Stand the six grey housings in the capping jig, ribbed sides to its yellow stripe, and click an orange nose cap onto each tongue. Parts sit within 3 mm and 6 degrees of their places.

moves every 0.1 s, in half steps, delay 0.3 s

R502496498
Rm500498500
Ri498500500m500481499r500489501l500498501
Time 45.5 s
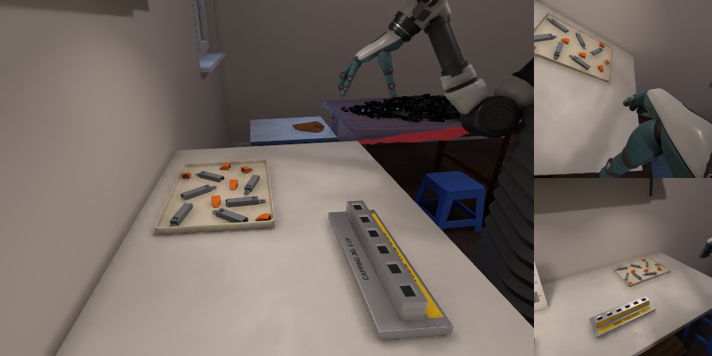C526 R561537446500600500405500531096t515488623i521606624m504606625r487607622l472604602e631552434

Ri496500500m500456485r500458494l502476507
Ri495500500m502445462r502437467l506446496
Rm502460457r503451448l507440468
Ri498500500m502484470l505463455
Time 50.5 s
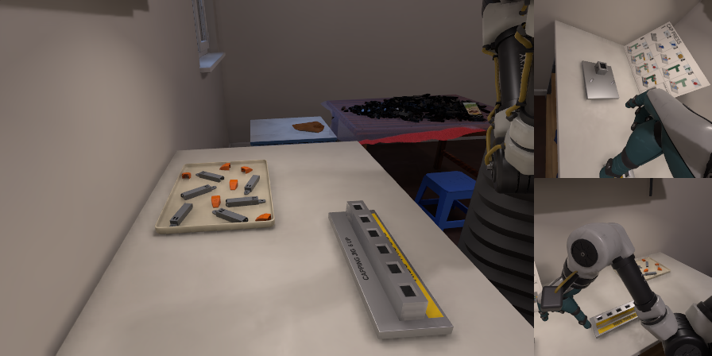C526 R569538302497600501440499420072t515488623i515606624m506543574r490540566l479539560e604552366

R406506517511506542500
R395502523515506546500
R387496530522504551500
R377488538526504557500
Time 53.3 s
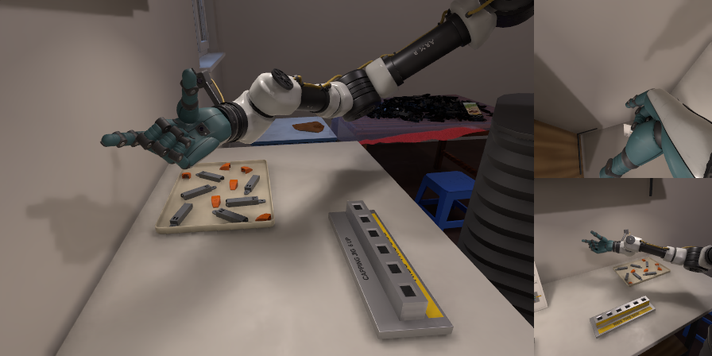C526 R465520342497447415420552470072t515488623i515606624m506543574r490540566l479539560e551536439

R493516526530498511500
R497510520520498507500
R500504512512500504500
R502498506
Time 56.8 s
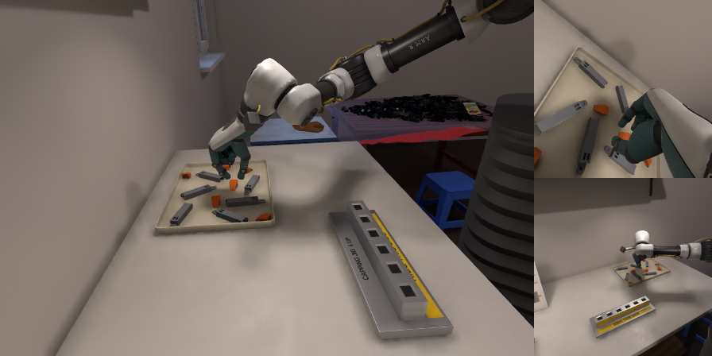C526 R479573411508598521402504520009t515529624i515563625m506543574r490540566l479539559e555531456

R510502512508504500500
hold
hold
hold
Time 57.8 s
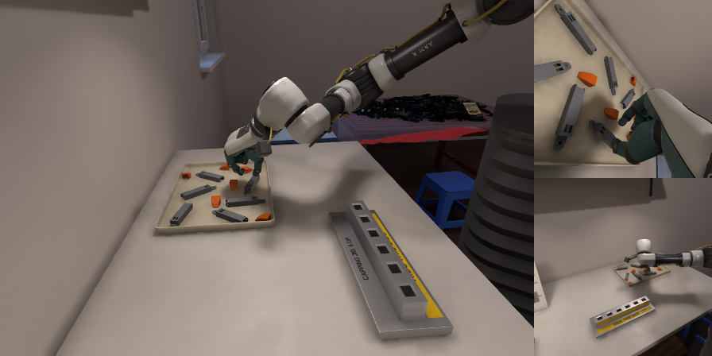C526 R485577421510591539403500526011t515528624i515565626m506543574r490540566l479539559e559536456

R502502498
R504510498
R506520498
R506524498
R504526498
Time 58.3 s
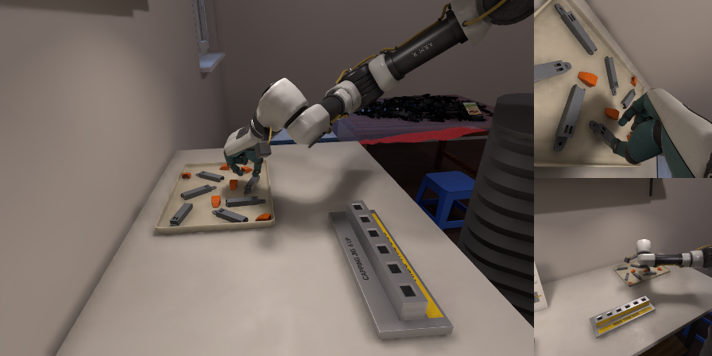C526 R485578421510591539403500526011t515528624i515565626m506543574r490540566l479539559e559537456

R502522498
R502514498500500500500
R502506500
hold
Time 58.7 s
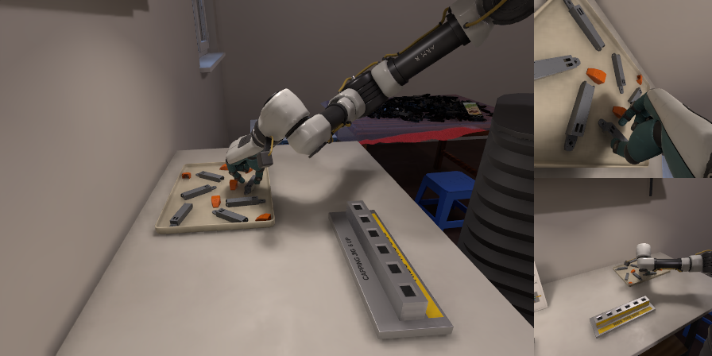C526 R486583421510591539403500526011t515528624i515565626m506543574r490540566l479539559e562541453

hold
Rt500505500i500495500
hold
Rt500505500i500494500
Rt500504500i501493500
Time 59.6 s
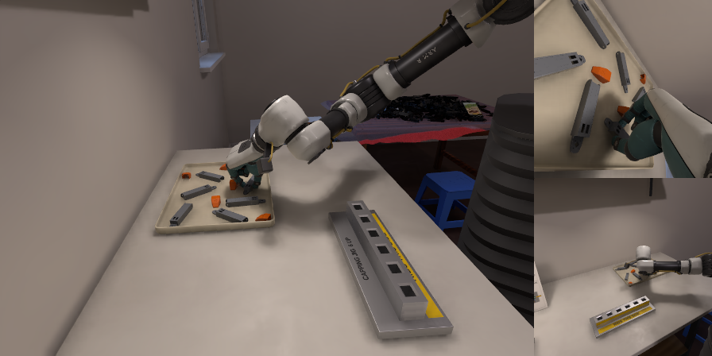C526 R485585421510591539403500526005t515532625i515561627m506543574r490540566l479539559e563543452

R502496498i503482493m500500497r500500497
R502492498m500500497r500500497l501501498
R502480500t502516495i503484494m500500497r500500497l501501498
R502466500t501510497i502490496m500500497r500500497l500501498
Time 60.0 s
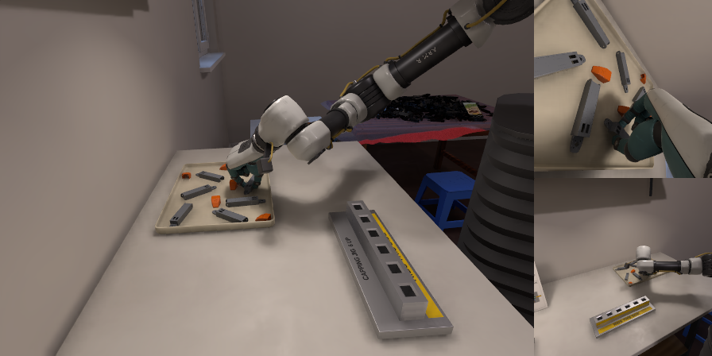C526 R485585421510591539403500526003t515532624i516559625m506544571r490540563l479539557e563543452

R506458492498500496500t501508498i501492498m500500497l500500498
R509450478494496490500m500500497r500501497l500500498
R519450455487490478500m500500497l500501498
R530454429479480467500t501510498i501490497m500500497
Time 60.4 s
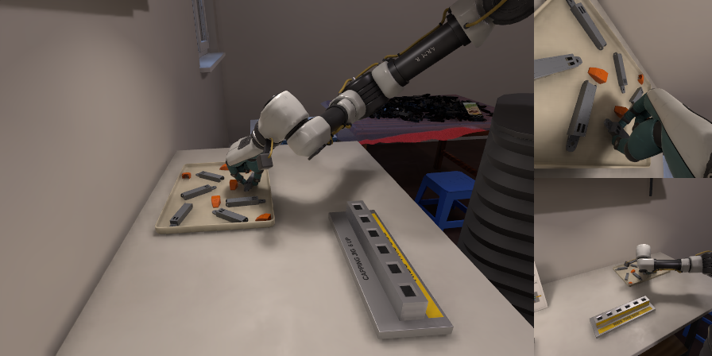C526 R486582421511591539403500526004t515532624i516559625m507544568r490540560l479540554e561540454

R539458405471472455500t501510497m500501498r499501499l500501499
R546456388464462449500t502512497i502489496l500501499
R550456382460456449500t502514496i502487495r499501499
R554454382456452451500t502516495i503485494r500501499
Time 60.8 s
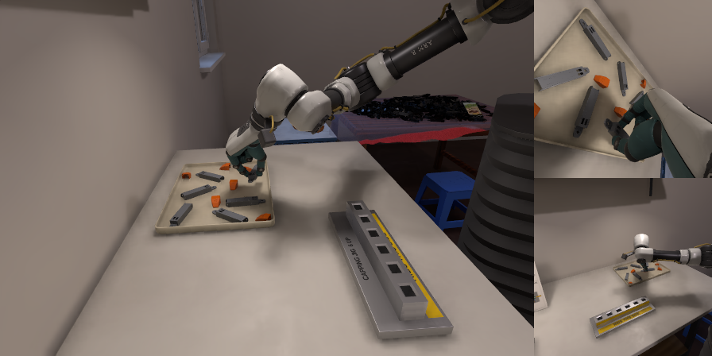C526 R489573412521592533403516518004t515532624i516559626m507544564r491541557l479541552e556535453

R556454386452450453500t502518494i503483493
R559452390451450458500t502519493i503481492
R561452392447450460500
R563450394445452462500i503482493
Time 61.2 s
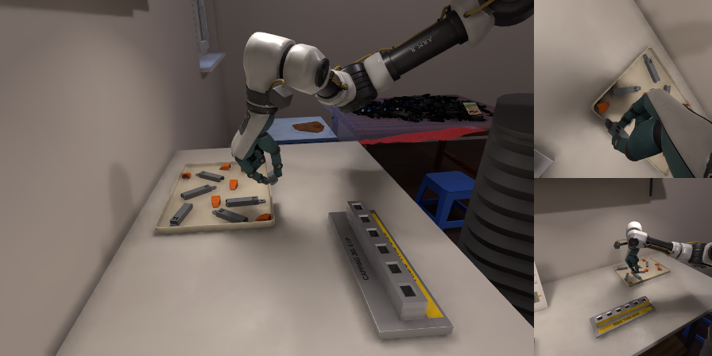C526 R500565389546587519415549482004t515532624i516559625m507545563r490542556l478542551e551534442

R565450394443454464500
R567448396441456464500
R569446398439458464500
R571444402437462466500
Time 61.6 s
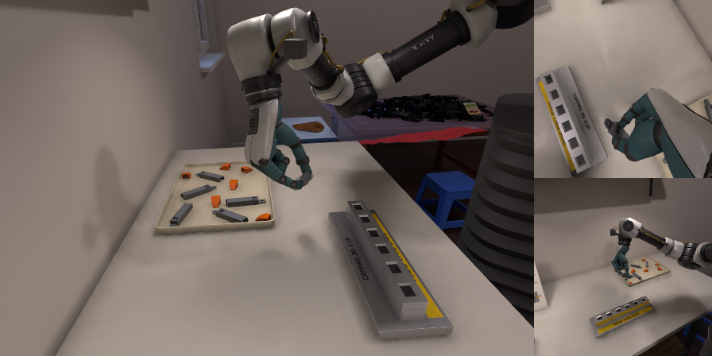C526 R513555366565576510445555437004t515533624i516559625m507545563r490542556l478542551e548534432

R569444408437466468500
R562448422443472472500
R548456438455480477500
R537466457467488483500
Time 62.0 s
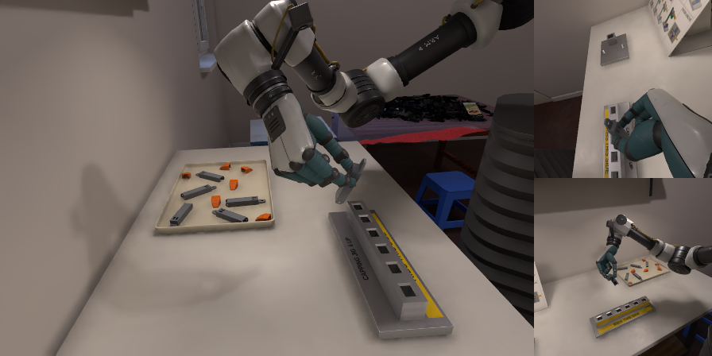C526 R528544345580560504481530407004t515533624i516559625m507545563r490542556l478542551e547536419

R525476473480492489500t502516495i503484494
R516486485488496492500t501510497i501490497m500500499r500501499
R510492494494498496500t501508498i501492498
R504496498
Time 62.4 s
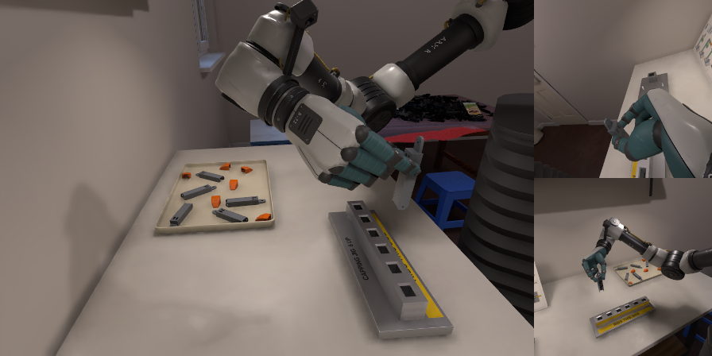C526 R538534332589546500500500400004t515533624i516559625m507545563r490542556l478542551e549538410

hold
hold
hold
hold
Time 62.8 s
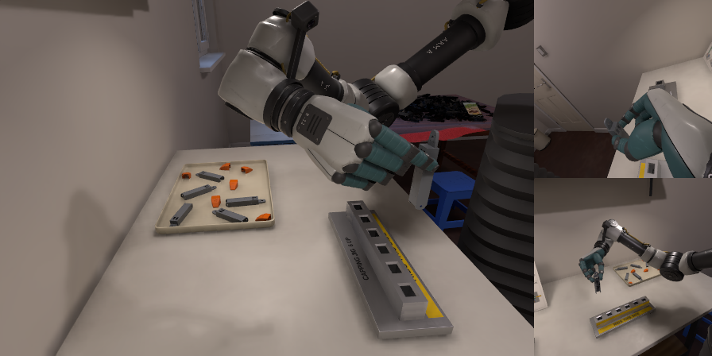C526 R540533330590543499502494400005t515532624i516560626m507545562r490543555l478542551e550538408

R504496502
hold
R504496502
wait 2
R504502502
R504518500e498520502
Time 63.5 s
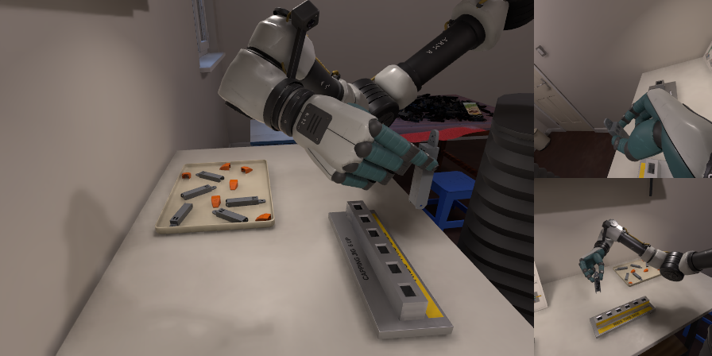C526 R540532330590543499502494400005t515532624i516560626m507545562r490543555l478542551e550538408

R502536500e494538502
R502548500e494552502
R502542500e492548506
R504532500e490544506
Re492526504
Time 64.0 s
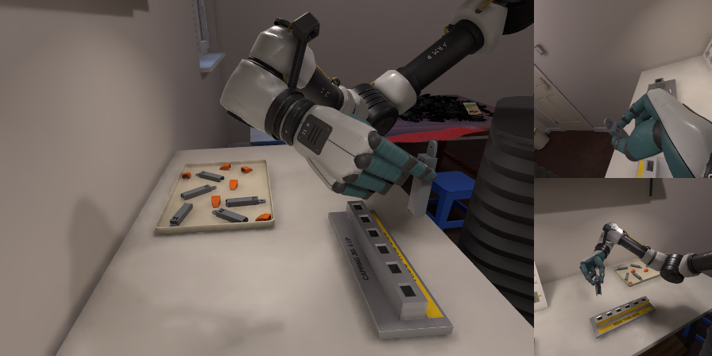C526 R540536330590543499502494400005t515532624i516560626m507545562r490543555l478542551e550542409

R504496502
hold
hold
hold
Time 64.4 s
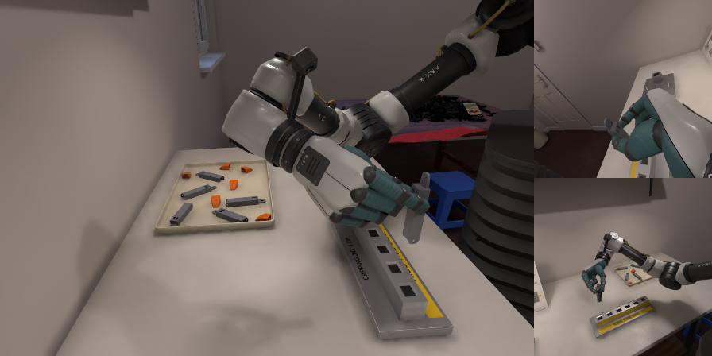C526 R540545330590543499502494400005t515532624i516560626m507545562r490543555l478542551e548551410

hold
R502510498
R502524496500498498500
R502544492502498498500
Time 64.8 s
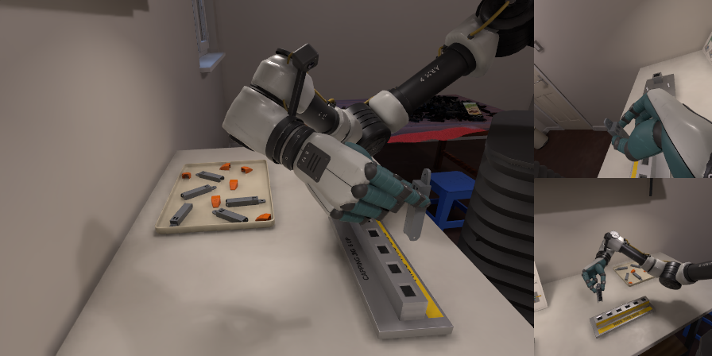C526 R540544330590543499502494400005t515532624i516560626m507545562r490543555l478542551e548551410

R502556488504498498500
R504558488506498498500
R504550490
R504532494502500500500
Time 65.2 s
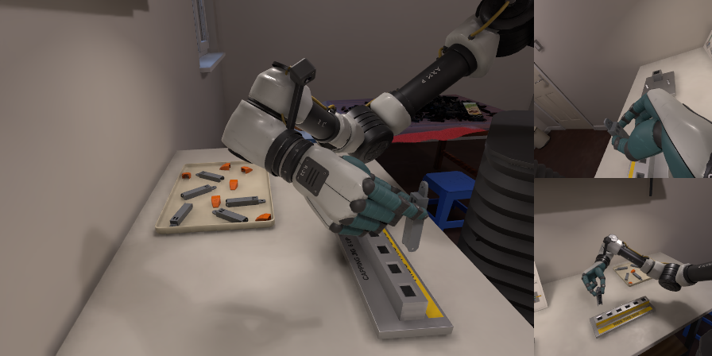C526 R540549329591542500503494400005t515532624i516560626m507545562r490543555l478542551e550552408

R504516496
hold
R502500500
hold
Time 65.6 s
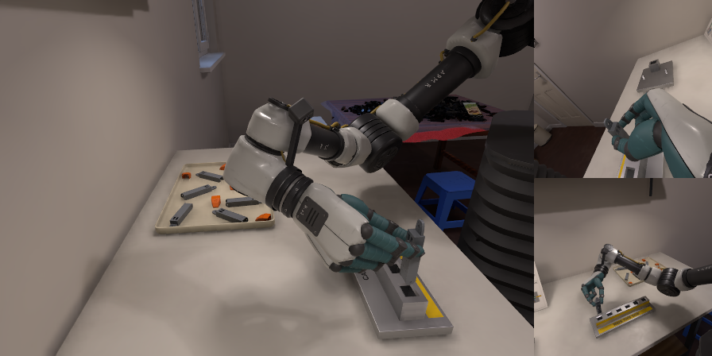C526 R540560327591541502504497400005t515532624i516560626m507545562r490543555l478542551e552555404

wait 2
R506496500502500500500
R508498498504500500500
R508504498
R506508498
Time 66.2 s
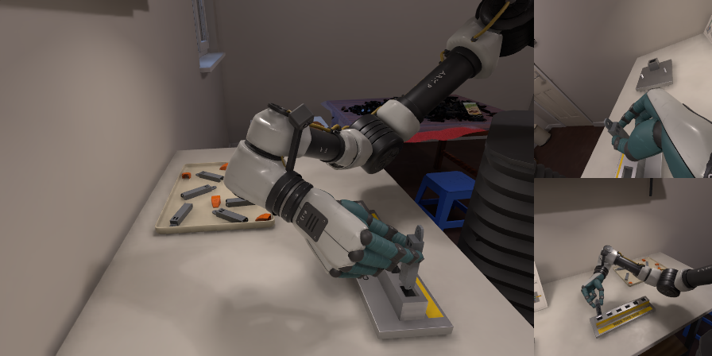C526 R540561327591541502503497400005t515532624i516560626m507545562r490543555l478542551e553555404

R504512500
R504514500
R504520502
R502526502
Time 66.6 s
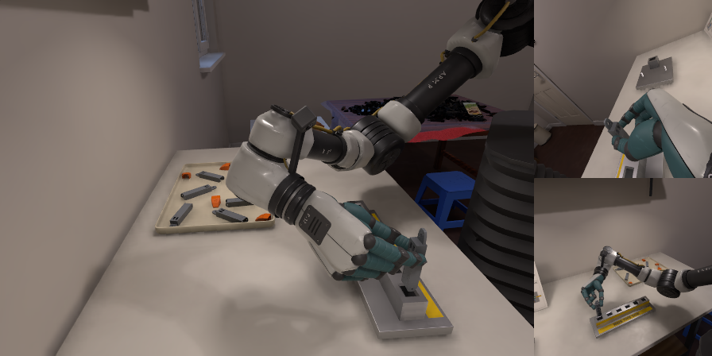C526 R541562326591541503503499400005t515532624i516560626m507545562r490543555l478542551e553556403

R502526502
R502522500
R504514500
R504506500
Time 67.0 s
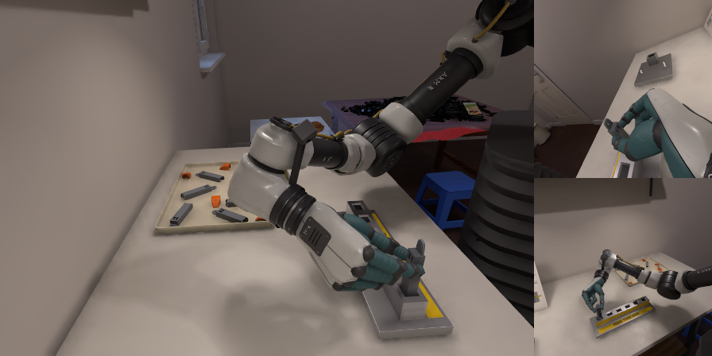C526 R541567326591541503503499400005t515532624i516560626m507545562r490543555l478542551e554557403

hold
R502498500
hold
hold
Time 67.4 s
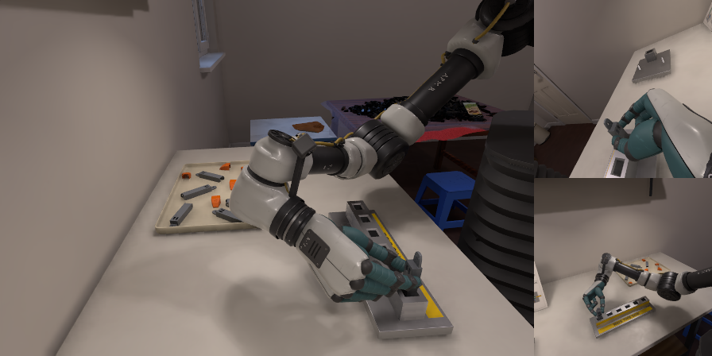C526 R541571326591541503503499400005t515532624i516560626m507545562r490543555l478542551e555558402

Rt501507498i501494498
Rt500502499i500498499
Rt500499500i500501500
Rt500497500i500503500
Rt500496500i499504500
hold
Rt500499500i500503500m500500502r500499502l500499501
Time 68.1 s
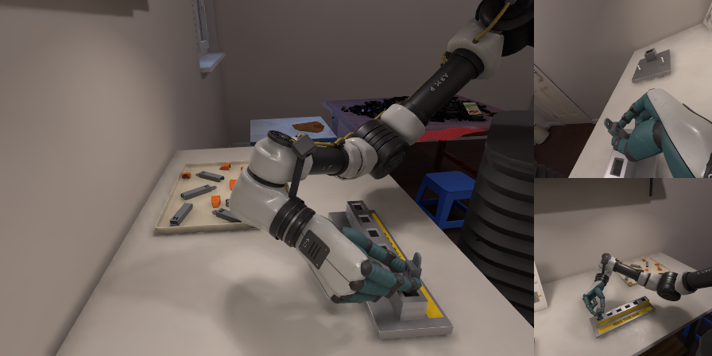C526 R541571326591541503503499400006t515531624i515561626m507545562r490543555l478542551e555558402

Rm500499507r500498506l501498505
Rm500499505r500498504l500499503
Rm500499507r500499507l500498505
Rm499500505r500499505l500499504
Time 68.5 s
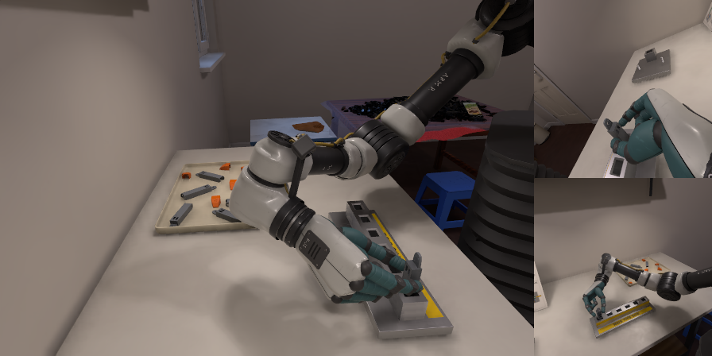C526 R541571326591541503503499400012t515528624i515565626m507545563r490543556l478542551e555558402

Rm499500505r500499505l501499504
Rm500500502r500500502
Rm500500502
R502494502t500499500i500501499l500500501
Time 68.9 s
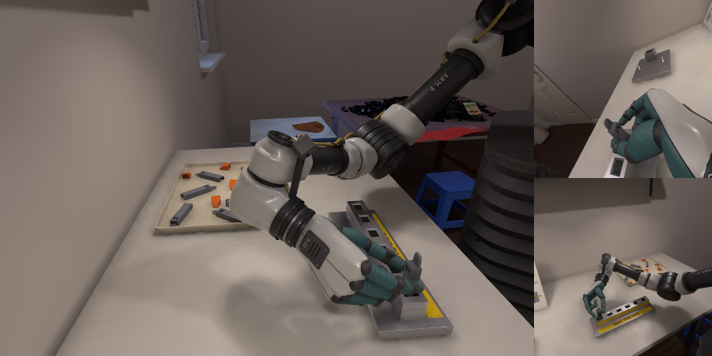C526 R541571326591541503503499400011t515528624i515566626m507543571r490540564l478539557e555558402

R500488502
R498480500
R496468500t500499500
R490458502502502502500
R484448505504502502500
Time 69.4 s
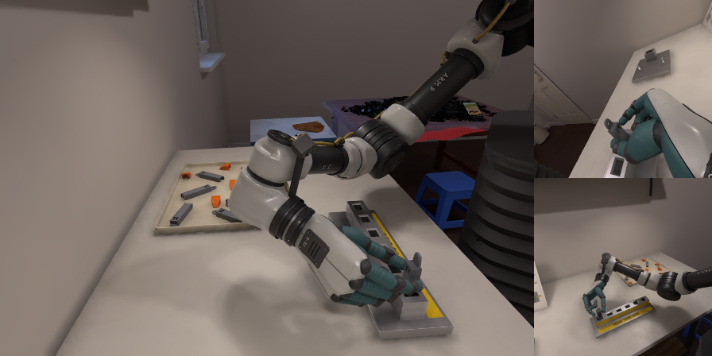C526 R541570326591541503503499400012t515527624i516566625m506543574r490540566l479539560e555557402

R464452511514508504500
R439470522528518507500
R413496535540530513500
R393516543551540518500
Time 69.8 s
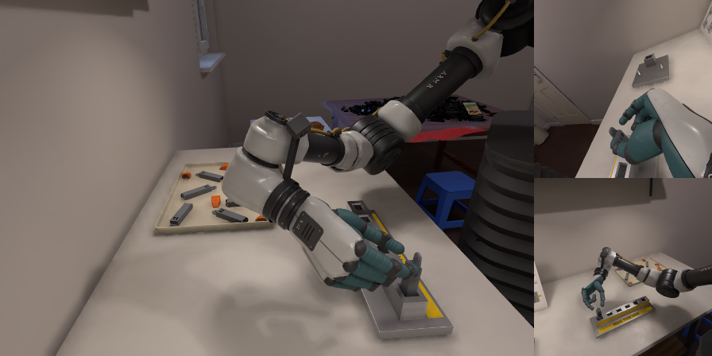C526 R538563327591541502502500400013t515527624i516567625m506543574r490540566l479539560e553555402

R384530550555548522500
R380536554553554526500
R380538558551556530500
R382534560547556537500
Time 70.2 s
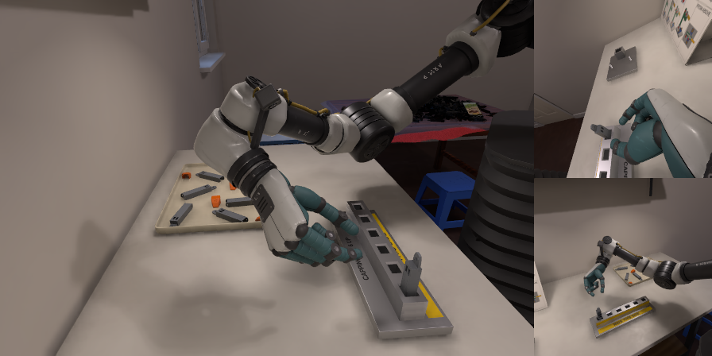C526 R521562332587549497482525405013t515527624i516567625m506543574r490540566l479539560e547548404

R386528564543556541500
R386520568541554545500
R388514576542552549500
R395508583542548551500
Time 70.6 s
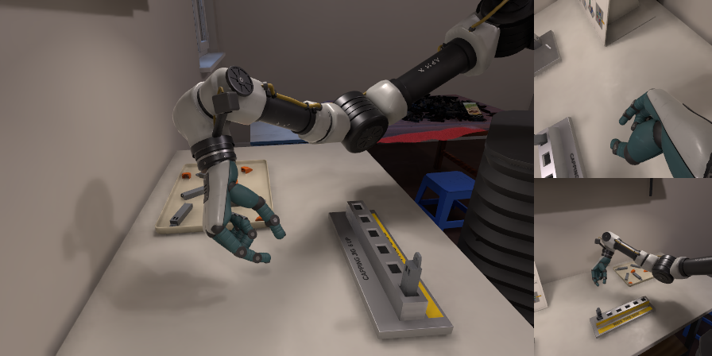C526 R495570343572568486442547434013t515527624i516567625m506543574r490540566l479539560e544543404

R407504591544546549500
R415500601548544549500
R433500602549538542500
R453502596547532533500
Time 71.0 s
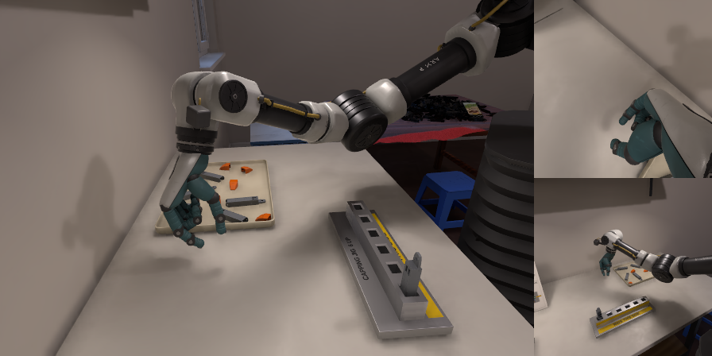C526 R470575358541590488411537474013t515527624i516567625m506543574r490540566l479539560e544542404

R471502579539524525500
R484500561531518517500
R493500540522510511500
R499500522514506506500
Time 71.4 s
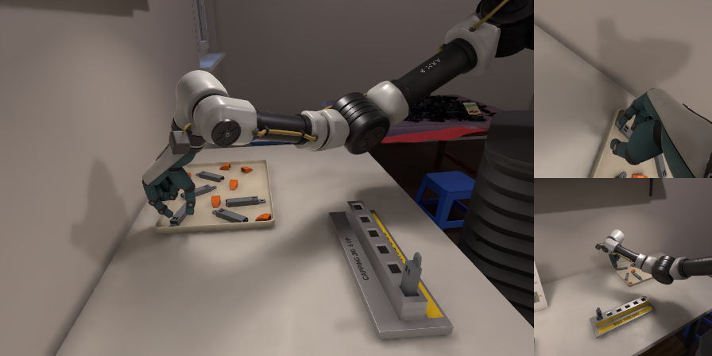C526 R455576377515599508401514506013t515527624i516567625m506543574r490540566l479539560e544544403

R502498510
hold
hold
R504496502
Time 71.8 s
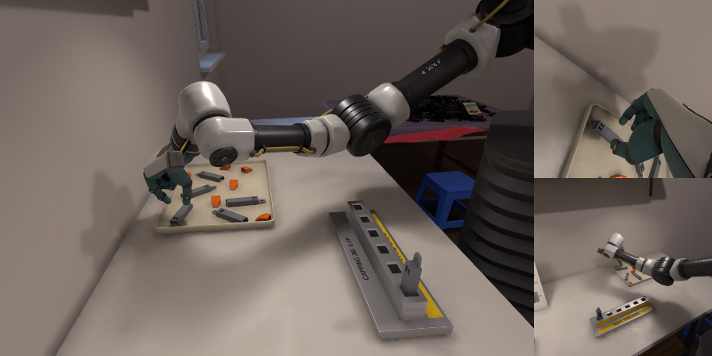C526 R450576390506596526402501519013t515527624i516567625m506543574r490540566l479539560e545545402

hold
R504498502t500502500i499499500
R502504502t501505499i500497499l500500499
R502510502500502502500t500501500i499499500l501500500
R504520502t501506499i501495499m500500499r500500499l500500499
R504526502t500499501i500500501m500500501r500500501l500500501
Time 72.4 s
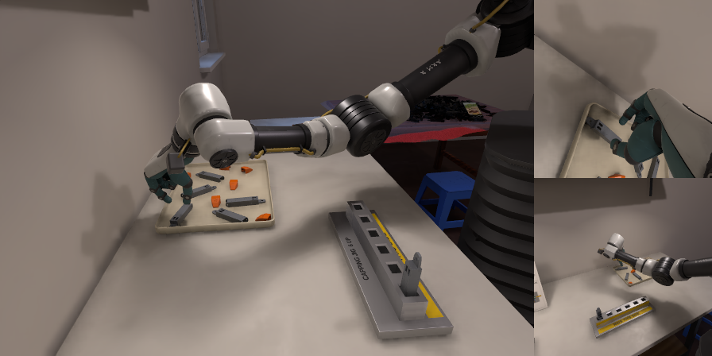C526 R450577390506596527402500520013t515527624i515567625m506543574r490540566l479539560e545545403

R504526502500502500500t500505499i501496499m500500499r500500499l500500499
R502520500t499497501i499502501m500500501r500500501l500500501
R504514500
R504506500
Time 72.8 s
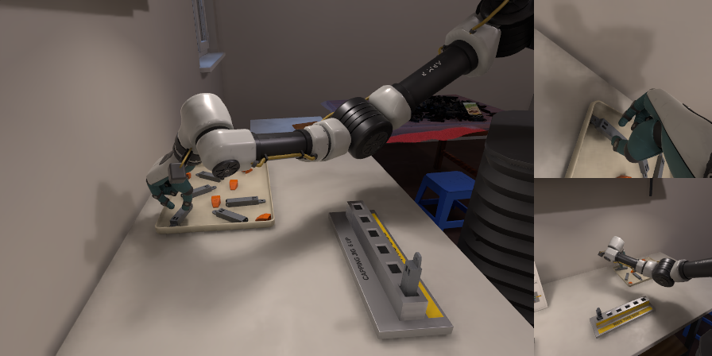C526 R450581390505596527402500520007t516531624i516563624m506543574r490540566l479539559e546546403

Rt500498500
hold
hold
hold
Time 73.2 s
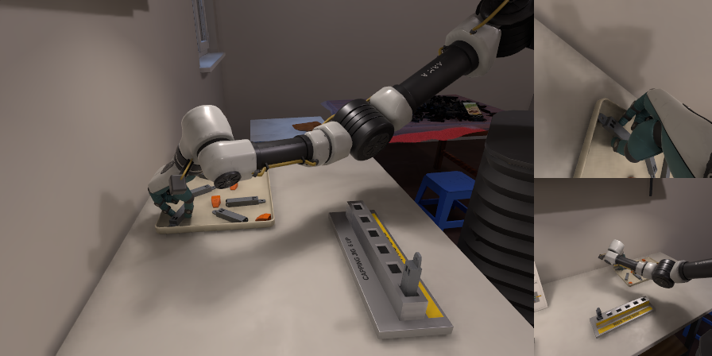C526 R450585390506596527402500521010t515529625i515565625m506543574r490540566l478539560e547547402

Rt500505500i500495500
hold
Rt500505500i501494500
Rt500505500i501494500
Rt501504499i501494498m500500499r500500499l501500499
Rt501511496i502487495m500500497r500500497l501500497
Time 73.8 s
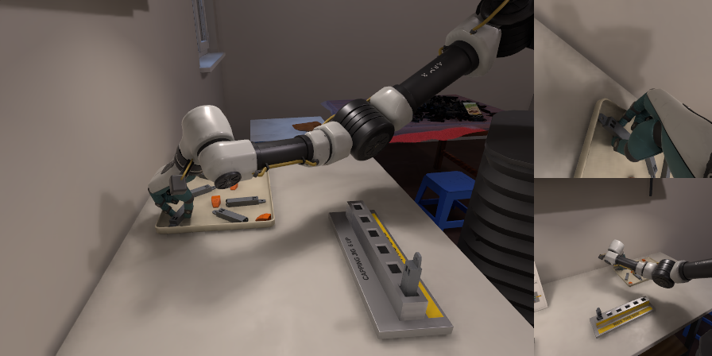C526 R450585390506596527402500521006t515532624i515563626m506543574r490540566l478539560e547547402

Rt502518493i503481492
Rt501514495i502487495m500500497r500500497l501500497
Rt501509498i501493498m500500497r500500497l501500497
R502492500m500500497
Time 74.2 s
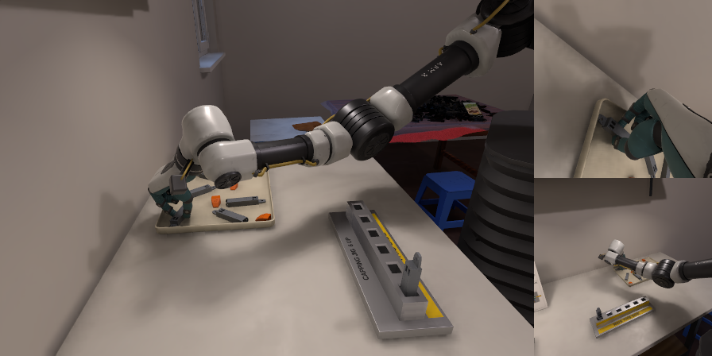C526 R450585390506596527402500521004t515533625i516560625m506543573r490540565l479539559e547547402

R502486500m500500497r500500497l500500498
R502472502m500500497r500500497l500500498
R504460502
R512448496498496496500m500500497r499501497l500501498
